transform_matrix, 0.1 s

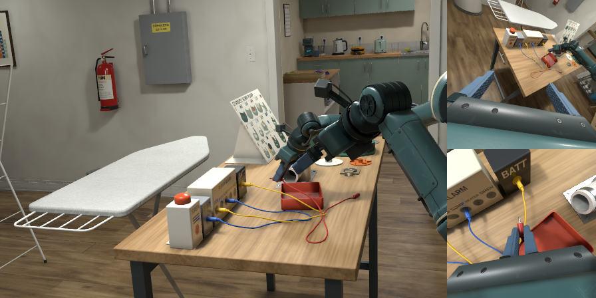R 515 -533 941, 46 -29 -84, -52 -85 1, 11. L 435 118 1173, 40 -74 -54, -76 -60 26, 110. Base. Camera 521 1094 1415, 10 -97 -22, -99 -8 -7
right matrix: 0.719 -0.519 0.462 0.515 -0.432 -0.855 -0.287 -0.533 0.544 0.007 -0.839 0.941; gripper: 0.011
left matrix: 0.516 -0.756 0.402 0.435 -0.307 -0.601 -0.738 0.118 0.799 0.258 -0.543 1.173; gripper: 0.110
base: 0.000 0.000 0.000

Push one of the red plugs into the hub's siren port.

right matrix: 0.781 -0.371 0.503 0.541 -0.307 -0.929 -0.207 -0.524 0.544 0.007 -0.839 0.927; gripper: 0.000
